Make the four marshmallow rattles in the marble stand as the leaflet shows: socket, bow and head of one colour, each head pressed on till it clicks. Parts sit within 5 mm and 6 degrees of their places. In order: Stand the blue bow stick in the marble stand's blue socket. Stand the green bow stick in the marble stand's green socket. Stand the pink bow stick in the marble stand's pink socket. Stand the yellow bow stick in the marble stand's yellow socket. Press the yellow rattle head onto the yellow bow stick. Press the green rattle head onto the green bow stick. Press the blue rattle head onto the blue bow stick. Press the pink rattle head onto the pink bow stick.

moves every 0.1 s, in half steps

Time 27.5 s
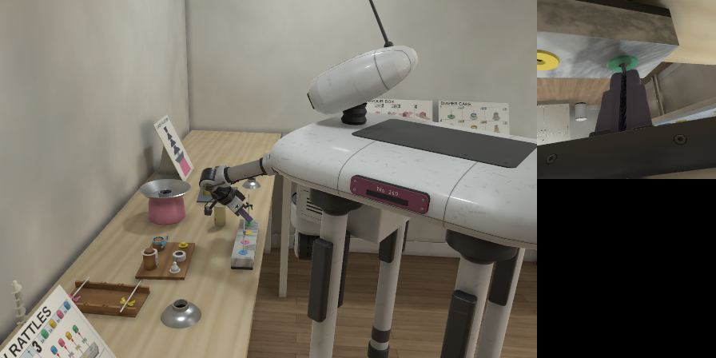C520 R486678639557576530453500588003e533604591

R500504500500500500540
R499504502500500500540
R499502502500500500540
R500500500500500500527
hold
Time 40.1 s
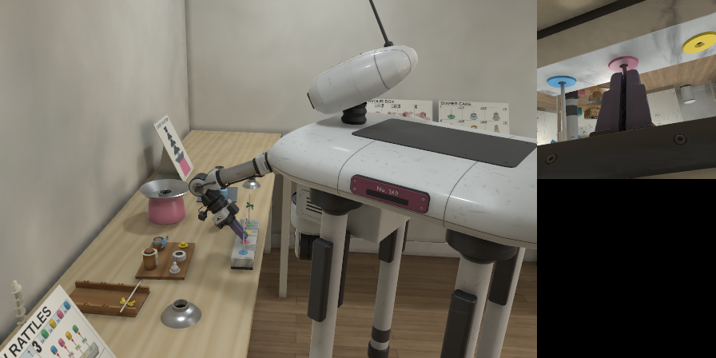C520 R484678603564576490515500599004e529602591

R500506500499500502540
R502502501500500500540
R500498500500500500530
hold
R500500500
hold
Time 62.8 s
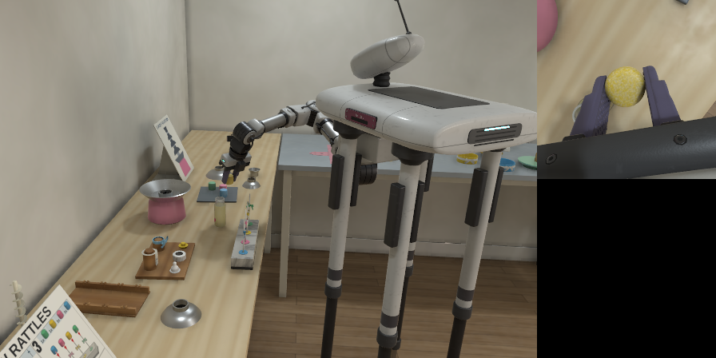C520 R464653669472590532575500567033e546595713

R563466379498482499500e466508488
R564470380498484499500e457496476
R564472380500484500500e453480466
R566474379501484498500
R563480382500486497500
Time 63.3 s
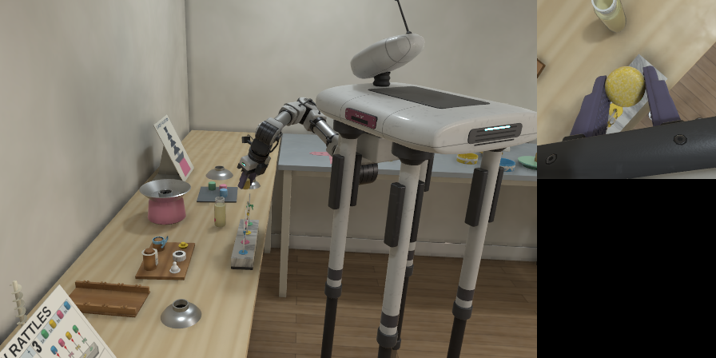C520 R481645636467590528563500577033e535591706

R558484388498490499500
R549490403498494499500
R538496420e438500443
R522502446e443526460
R503510474e466522478
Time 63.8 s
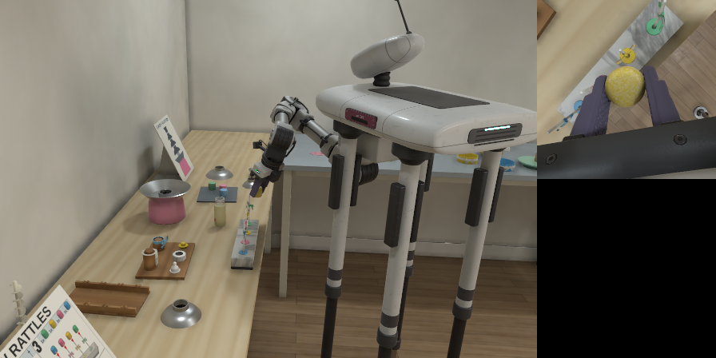C520 R491643615466591526560500580033e520588691

R495510491e486510492
hold
hold
hold
R488506508
R478510518
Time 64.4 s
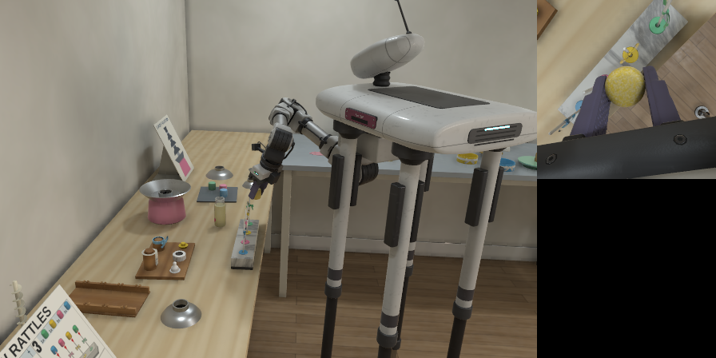C520 R490645615467591526560500580033e518589690

R469516526
R466520527
R476524517
R489524507
R499526502
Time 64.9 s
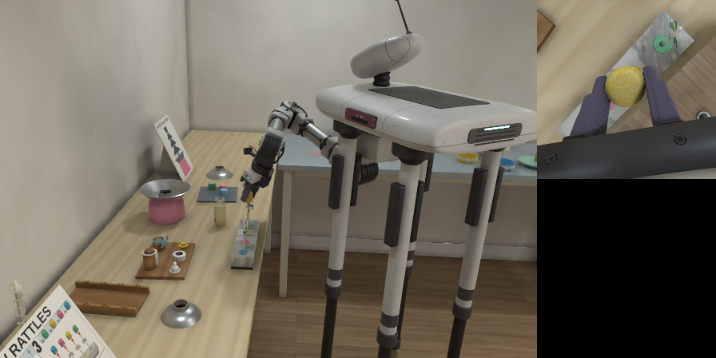C520 R483650621467591526561500580033e520593694

R500526500
R497528500
R496528502
R498526503
R496520502
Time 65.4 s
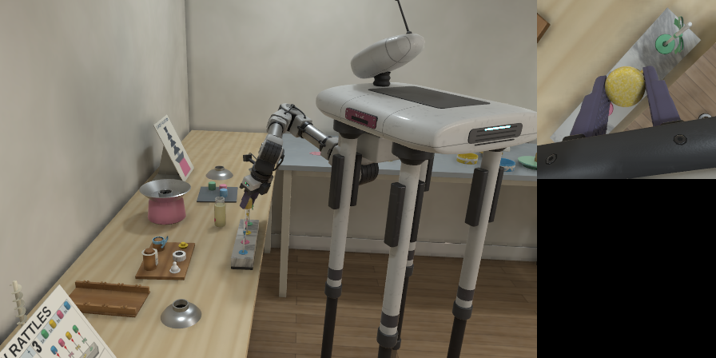C520 R482656621466590526560500580033e518595694

R499518502
hold
hold
R500512503500500497521
R500504500
R500504500
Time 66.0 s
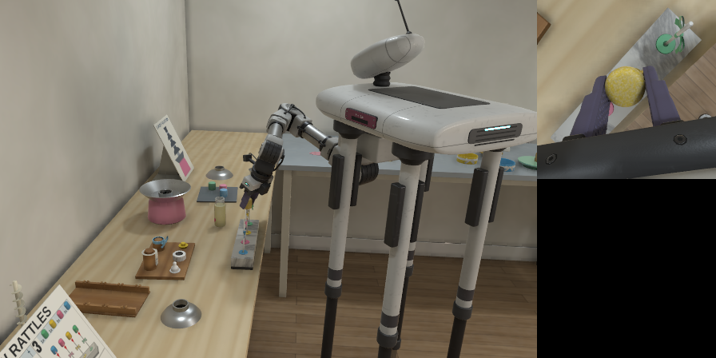C520 R482656621466590526560500580033e518595694

R500502500
R505490497
R511470493
R520446488e503480492
R524436486
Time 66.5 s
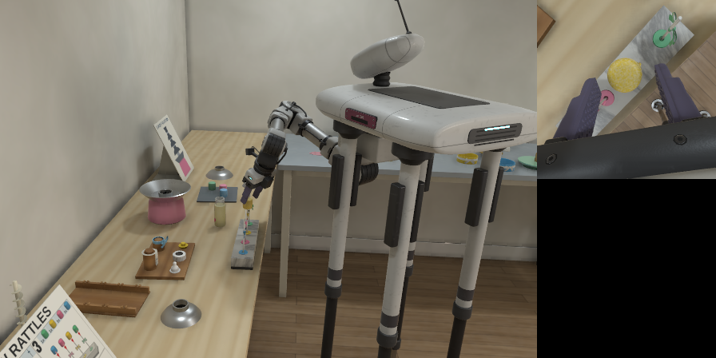C520 R486648619466591526560500580054e519593693

R512446504
R495468532
R477492568502504501500
R461508597502506504500
R452518615505508509500e566534568
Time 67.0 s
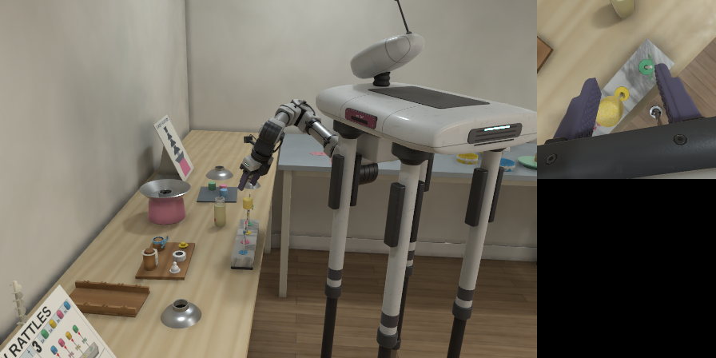C520 R481643635465590528563500578054e529593702

R448522620513510516500e562528557
R447524621518512519500
R446522623520512523500
R446522623519512521500
R447524621515512517500
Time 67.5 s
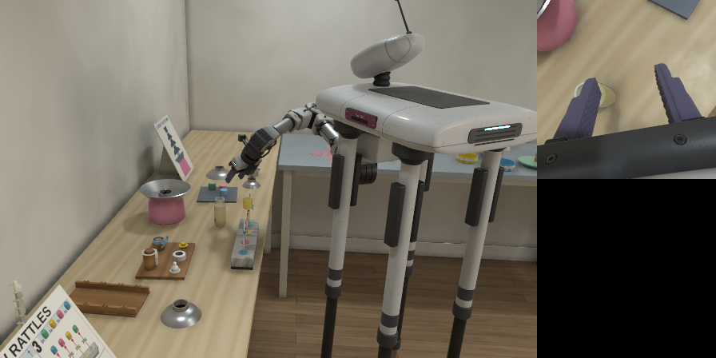C520 R467649669455577545571500570054e545598714

R447528619508512509500
R450530618500510500500
R451530617491510493500
R452532615483512486500
R452534612480512484500
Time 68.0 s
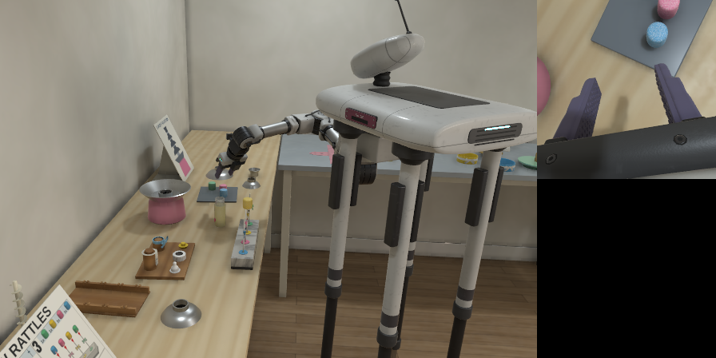C520 R454658701465583544579500562054e553605719

R452534612478512483500
R452534612480512487500
R451534610486510492500
R453532601494506495500
R458532592498504499500
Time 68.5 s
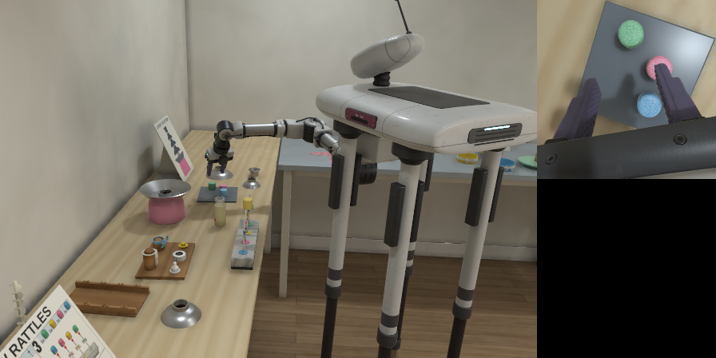C520 R443667731478591535584500555054e547614719

R464530574
R472528554
R482522532
R490516515
R495508506
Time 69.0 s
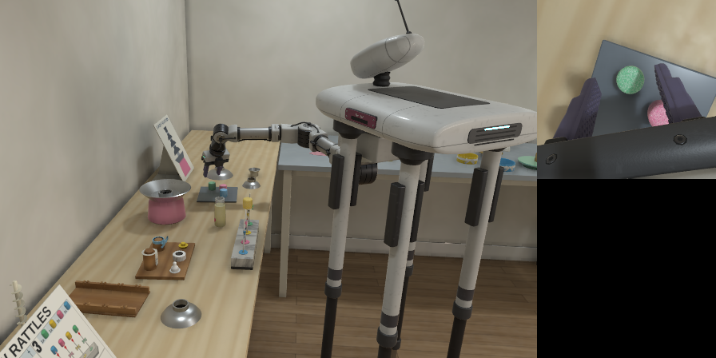C520 R438673742477591535584500554054e541619717

hold
R498500499
hold
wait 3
R500510500500500500496
R500522500
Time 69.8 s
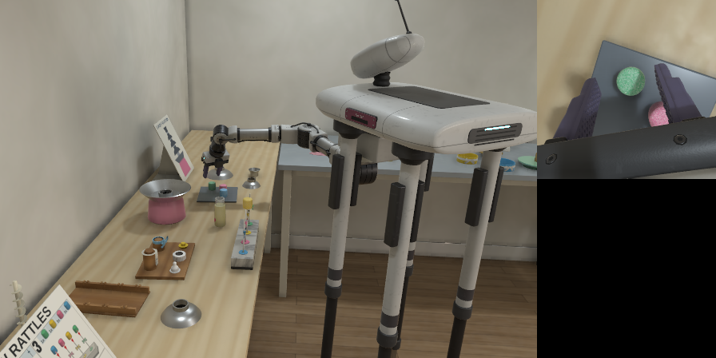C520 R438675742477591536584500554053e541619717

R500536500
R500544500
R501548498
R501544498
R500532500
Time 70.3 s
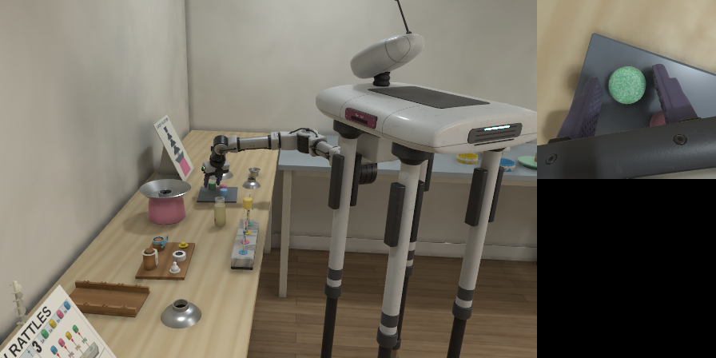C520 R438686742477591536584500554050e541625717

R500520500
R500508500
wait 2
R500500500500500500460
R500500500500500500460
R500500500500500500460
hold
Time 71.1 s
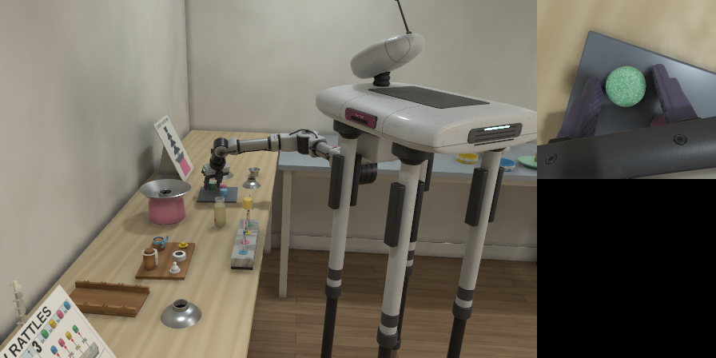C520 R438688742477591536584500554046e541626717

R500500500500500500460
R500500500500500500467
hold
hold
R500492500
R500476500
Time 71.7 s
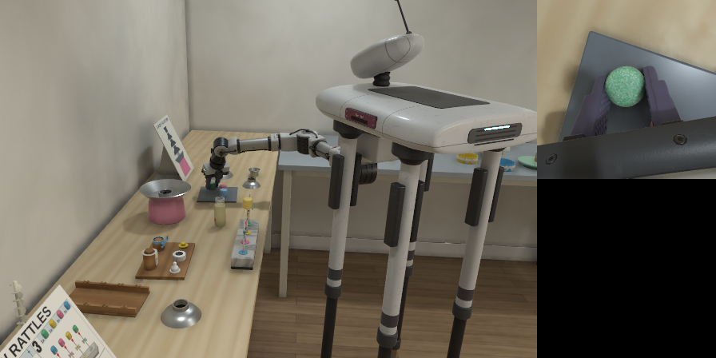C520 R438687742477591536584500554033e541626717

R505460494
R513446480500498500500
R528444456500486500500
R543446427500466500500
R554454410498450499500
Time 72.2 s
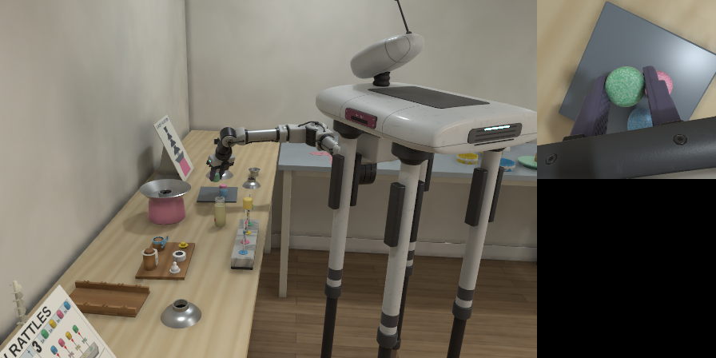C520 R445673730471590532573500568033e549618720

R555458405498438499500
R553462404498430499500
R553462404498428499500
R554462403498428499500
R555464401498428499500
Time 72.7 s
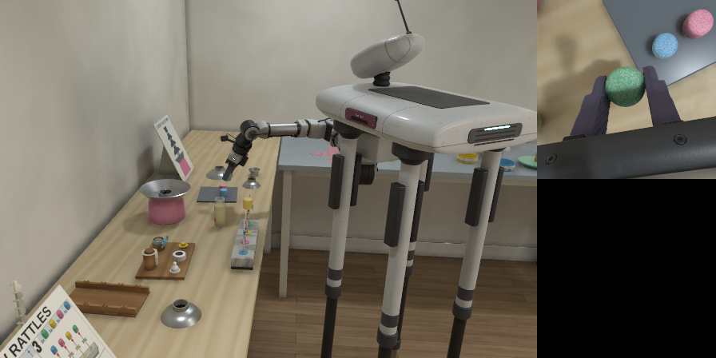C520 R459662703458590508517499598033e568615724

R557464402498428499500e539514505
R557464402498428499500
R557464402498428499500
R558466401498428499500
R560466399498428499500
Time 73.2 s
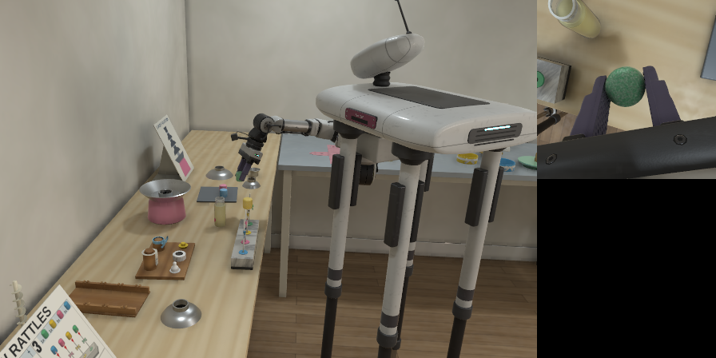C520 R474652677463591481453499588033e576617725

R561466398498428499500
R558466401498438499500
R553470404498456499500
R544476412498472499500
R531484425
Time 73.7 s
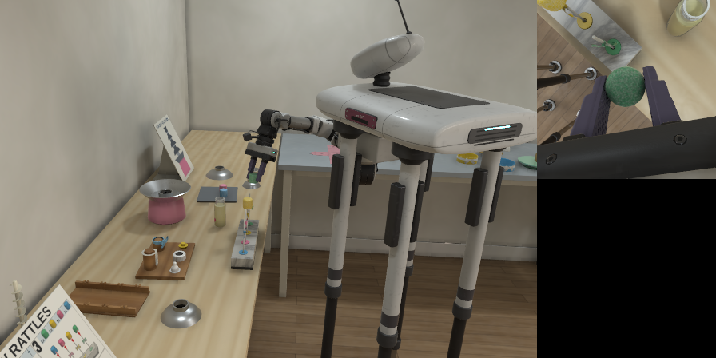C520 R488644651474591467421499561033e571616725

R518492445
R506498467
R499502482
hold
hold
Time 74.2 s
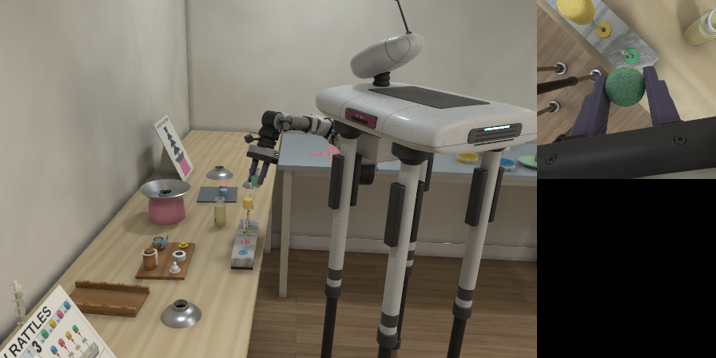C520 R489644644474591467420500560033e567614724

hold
R493504489
R483508476
R476512469
R476516469
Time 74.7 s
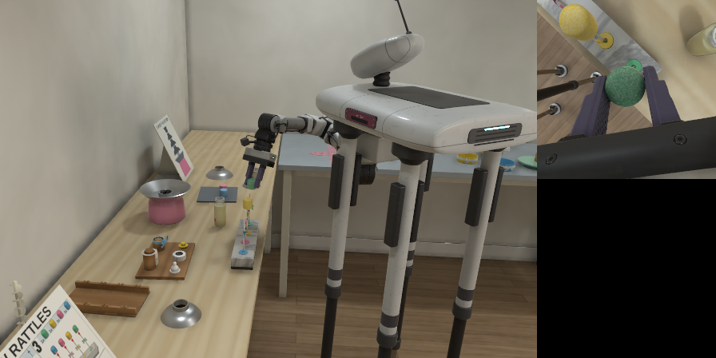C520 R485646639475591467420500560033e562612723

R485520478499500502500
R495524491
R498526499e498524503
R499524502e499518502
R498526499e497514500
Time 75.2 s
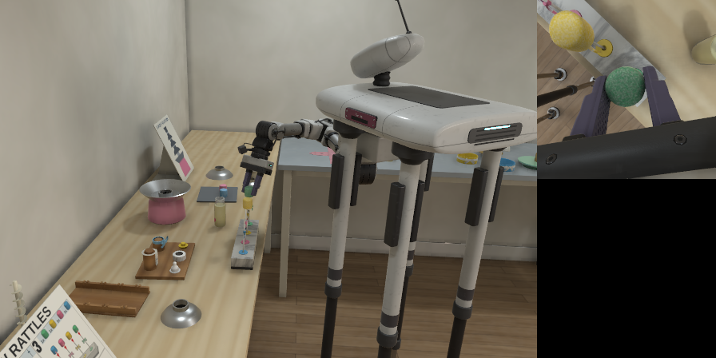C520 R484653637474590466420500561033e559615723

R497526498e497510500
R496522499
R497520500
hold
R500510500
hold
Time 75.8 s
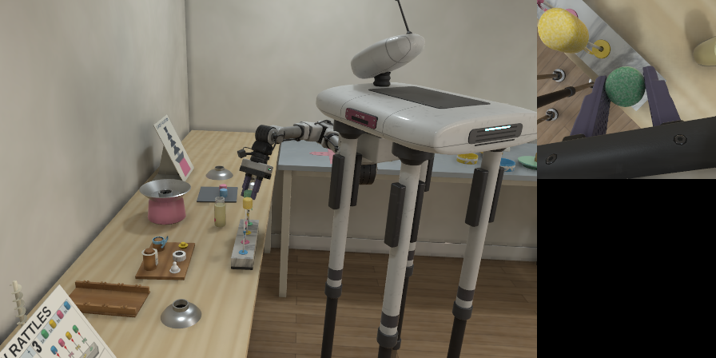C520 R483656637473590466420499561033e558617723

hold
R498512499
R498514499
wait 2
R500508500
R500504500
R500502500
R500500500501502498500
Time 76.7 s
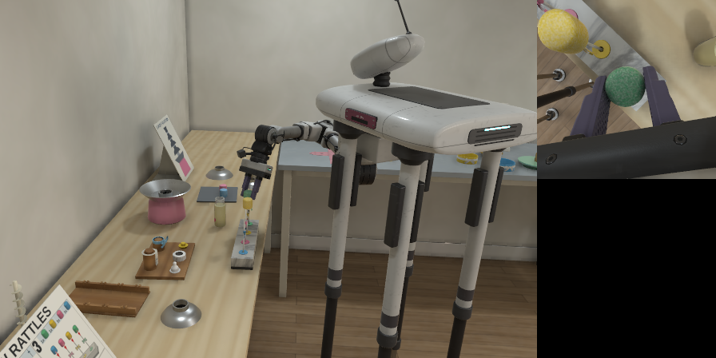C520 R483656637474590466420500561033e558617723

R498498499500514500500
R498498499500526500500
R500498500500534500500
R499498502500540500500
R499498502500542500500
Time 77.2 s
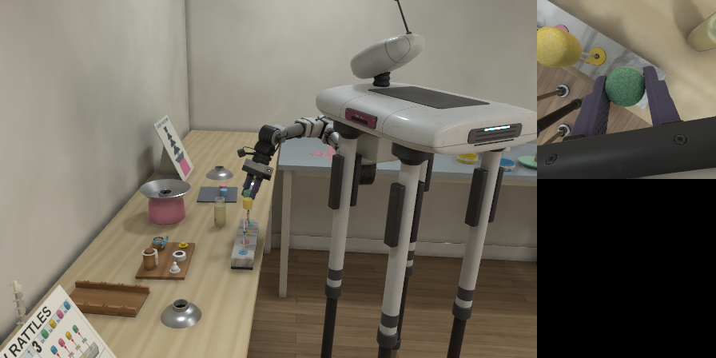C520 R483655637467591474438500578033e559611722

R499500502500542500500
R499500502500542500500
R499500502500542500500
R502500501500542500500
R502500501500540500500
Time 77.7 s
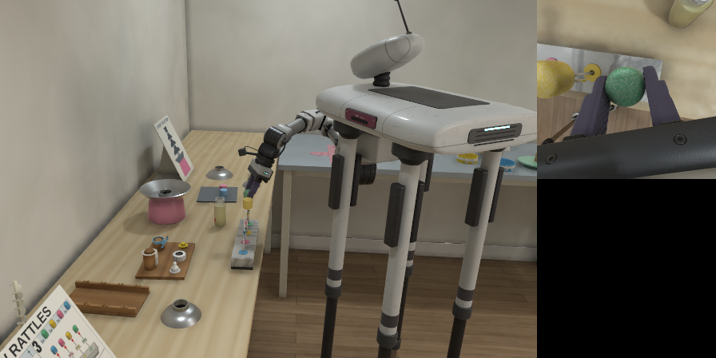C520 R482655637459591489474500596033e557600719

R499500502500530500500e485482490
R499500502500518500500
hold
R500500500500502500500
hold
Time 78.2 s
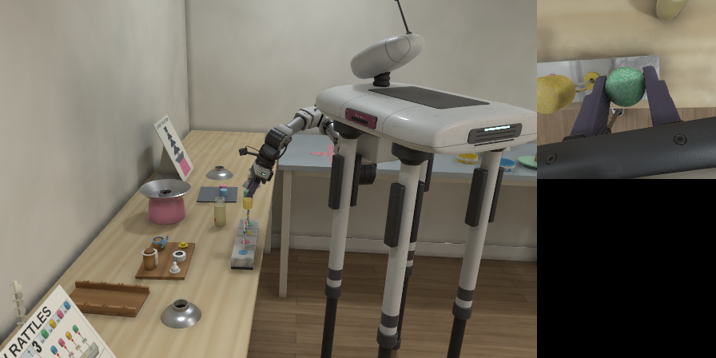C520 R482655638458591496489500599033e554597717

hold
R500500500500500500521
hold
hold
hold
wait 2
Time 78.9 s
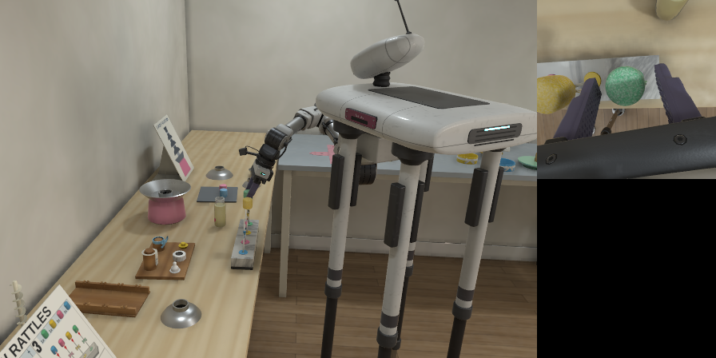C520 R482655638458591496489500599054e554597717

R504494501
R512480502
R519460502
R526440503
R524440511
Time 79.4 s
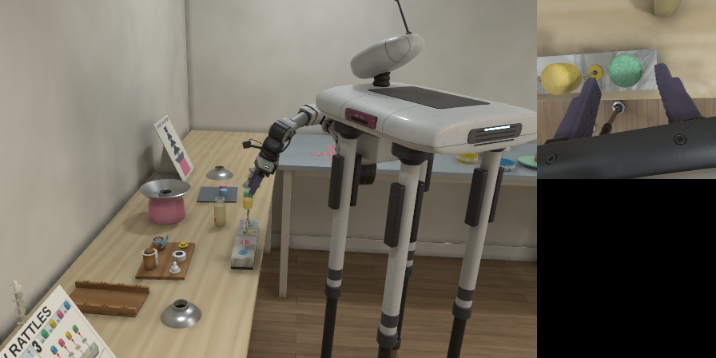C520 R486647638458591496489500599054e559594717

R512458527500502500500
R491486554500510500500
R468510582500520500500
R454526604500530500500
R446536613500538500500
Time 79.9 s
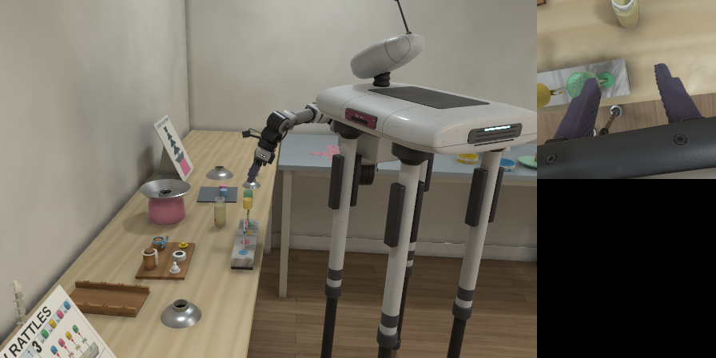C520 R482644655458591501503500600054e569596720

R445540617500544500500e509518507
R445542617500546500500
R445542615500546500500
R445544615502546501500
R445546615502546501500
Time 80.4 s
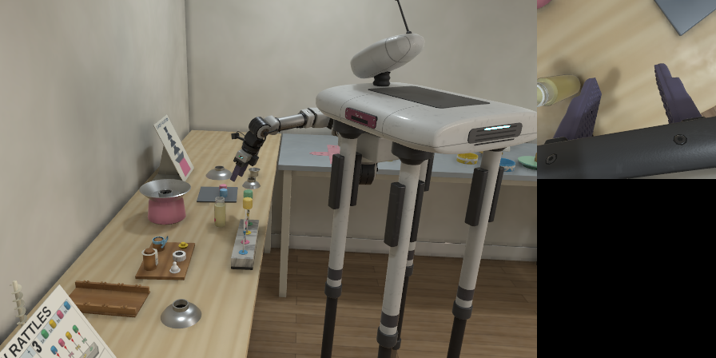C520 R468656687462591518543501590054e569601721

R445546615502546501500
R447546609502540501500
R453546598502530501500
R459542580502518501500
R467536561502508501500
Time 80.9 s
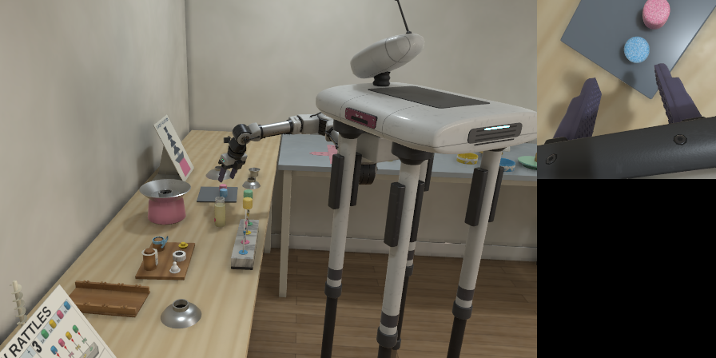C520 R456668715470591528569501572054e560608722

R478530541
R488522521
R494514508
R498506503
hold
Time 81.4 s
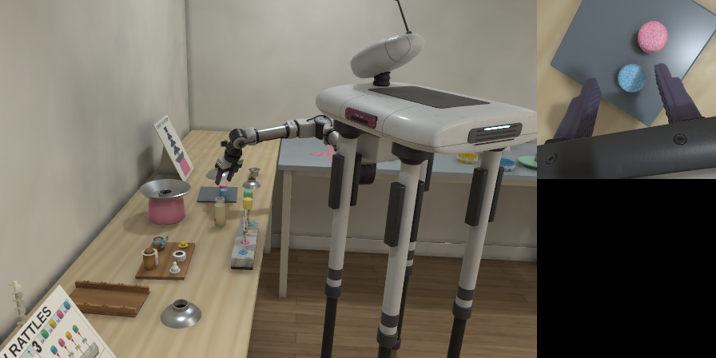C520 R452673721470591529570500572054e558611722

hold
hold
R499510502500500500496
R499522504
R499536504
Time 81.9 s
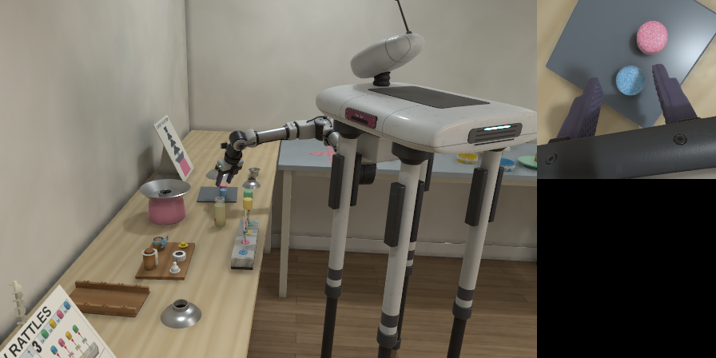C520 R452676722470591529570500572050e558612722

R500546503
R500548500
R500544500
R500532500
R500520500
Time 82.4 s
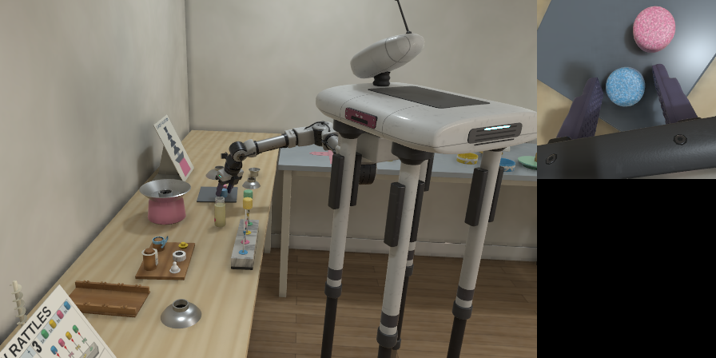C520 R452687722470591529570500572050e557618723

hold
R501502498
hold
R500500500
R500500500501500498460
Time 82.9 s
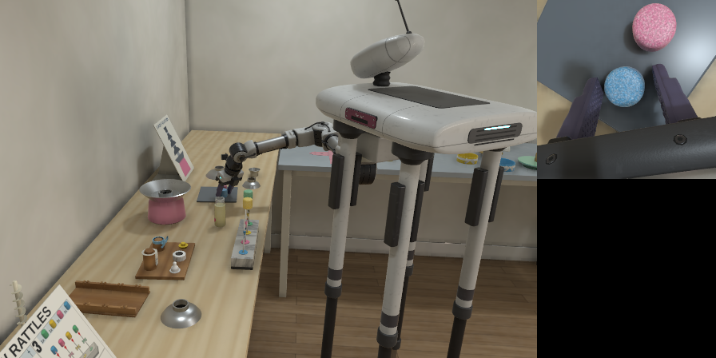C520 R452688722470591529570500572050e557619723

R500500500500500500460
R500500500500500500460
R500500500500500500460
R498500499500500500490
R500500500500500500490
R500498500500500500490
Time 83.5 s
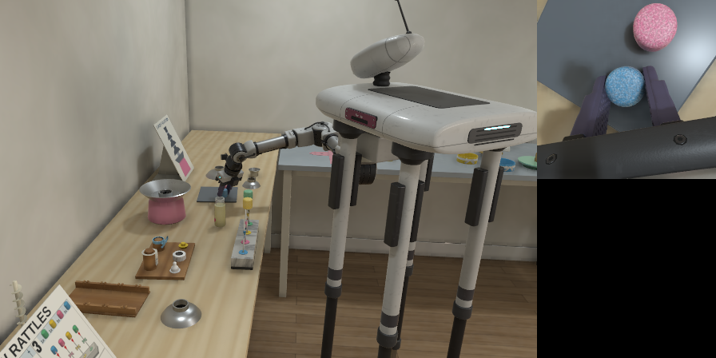C520 R452688722470591530570500572033e557619723

R500484500
R500466500
R500438500
R502418494
R512420469500498500500
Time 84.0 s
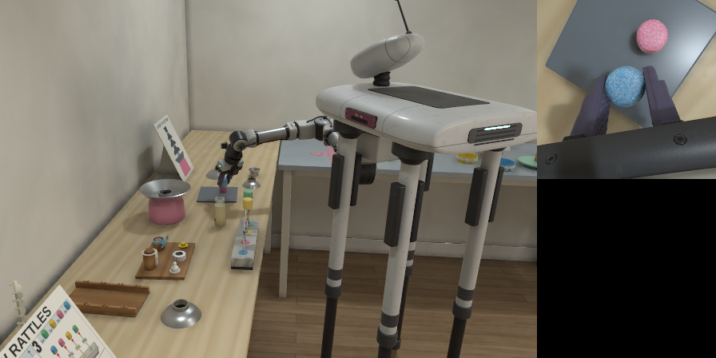C520 R453673720469590530570500572033e558612722

R523434436500494500500
R529442408500488500500
R536448391500480497500
R539452383500474497500
R539456383498470499500
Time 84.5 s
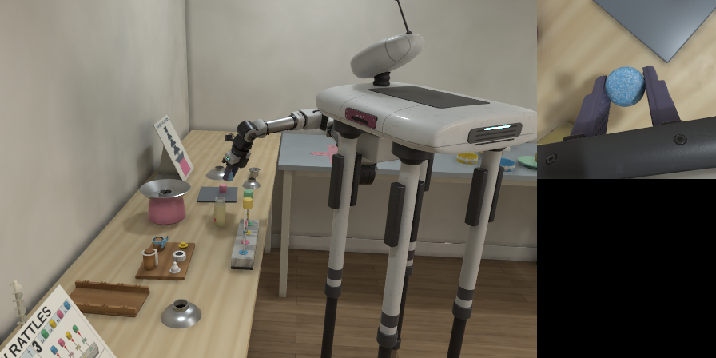C520 R461658693465591524556500583033e562602721

R539458380498468499500
R540460379498468499500
R540462379500468500500
R539464377500468500500
R540466376498466499500e463496489
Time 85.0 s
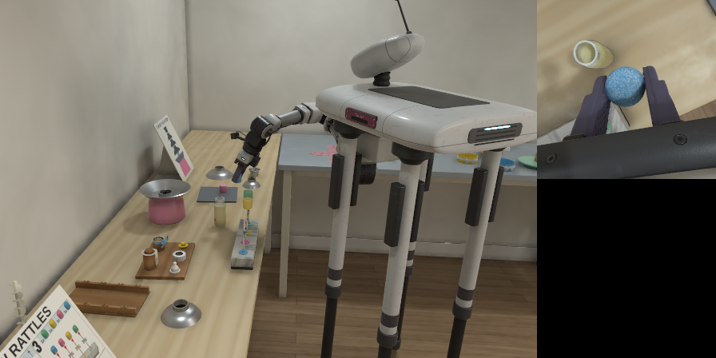C520 R472647660459590513530499596033e559594718

R541468374498466499500e445518489
R541472374498468499500e437506480
R541476374498468499500e435486469
R541480374498468499500e430480460
R542484373498468499500e409504454
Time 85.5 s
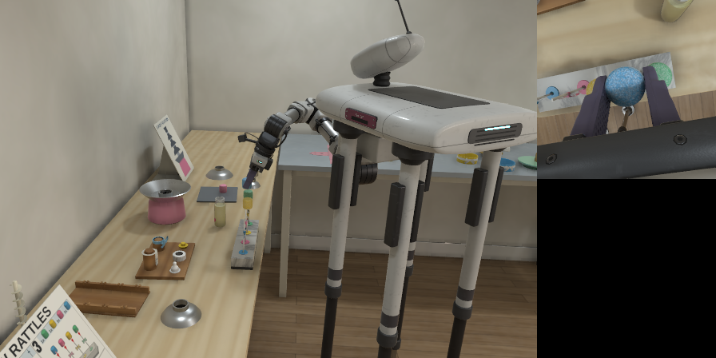C520 R483640626458591501500499600033e543593711

R542492373497470500500e402508443
R541500374499474502500e406494428
R536502383500482500500e402502417
R528506397500488500500e413502416
R515512417e433502427
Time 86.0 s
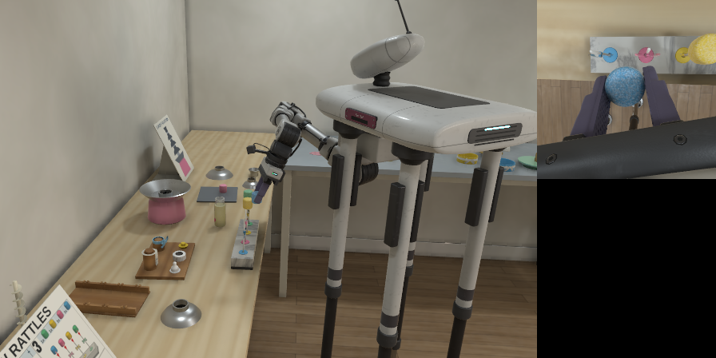C520 R491641595458591493482499598033e517593691

R503514438e443520437
R494512462e460528460
R489510481
R493506492
hold
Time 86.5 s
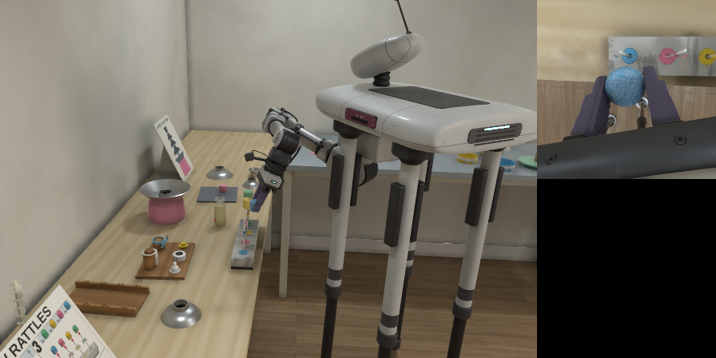C520 R490644587458591492482500598033e508596681

hold
hold
R487506497
R473512492
R463520489
R463524489
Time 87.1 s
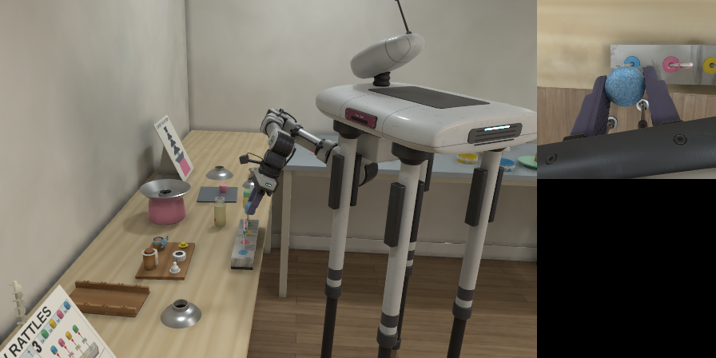C520 R485646586458591493482500598033e507598680

R475524493
R490526497
R498526499
R498526499
R496526499
